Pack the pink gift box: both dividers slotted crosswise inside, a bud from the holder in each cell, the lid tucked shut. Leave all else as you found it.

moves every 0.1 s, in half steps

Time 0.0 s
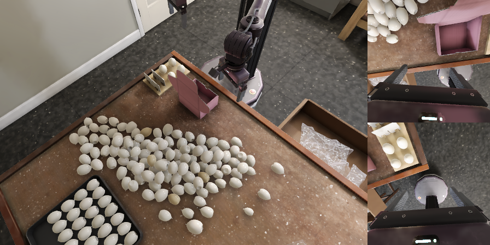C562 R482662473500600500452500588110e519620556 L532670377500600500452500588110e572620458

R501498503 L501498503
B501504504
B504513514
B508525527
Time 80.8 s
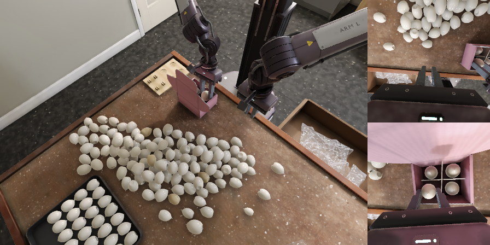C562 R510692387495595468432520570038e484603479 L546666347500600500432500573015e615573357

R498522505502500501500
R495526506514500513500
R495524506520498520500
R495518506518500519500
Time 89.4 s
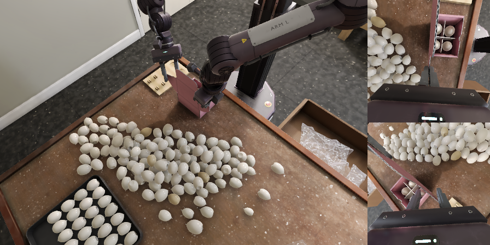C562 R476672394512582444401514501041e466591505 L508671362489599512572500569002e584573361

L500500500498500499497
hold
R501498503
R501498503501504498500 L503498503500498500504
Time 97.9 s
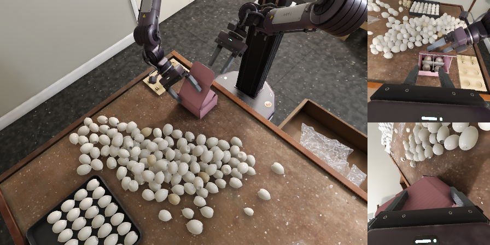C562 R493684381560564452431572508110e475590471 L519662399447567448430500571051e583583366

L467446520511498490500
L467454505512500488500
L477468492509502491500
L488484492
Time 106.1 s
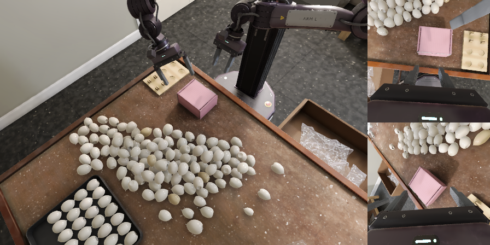C562 R484670393540582459410544499110e459577488 L525670404470590470430500571051e625608388

hold
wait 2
R503498499
hold
hold
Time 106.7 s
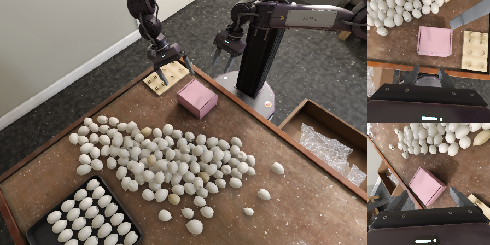C562 R484670393540582459410544499110e459577488 L525670404470590470430500571051e625608388

R502500501
hold
hold
R502498501
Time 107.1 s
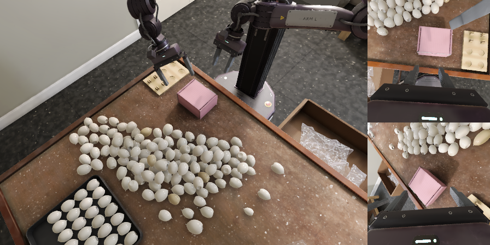C562 R484670393540582459410544499110e459577488 L525670404470590470430500571051e625608388

hold
hold
hold
hold
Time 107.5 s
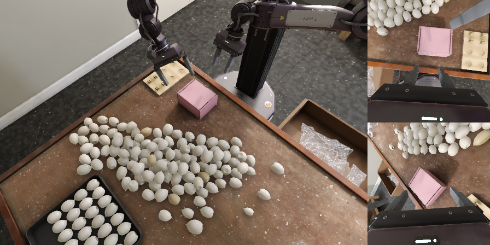C562 R484670393540582459410544499110e459577488 L525670404470590470430500571051e625608388

done
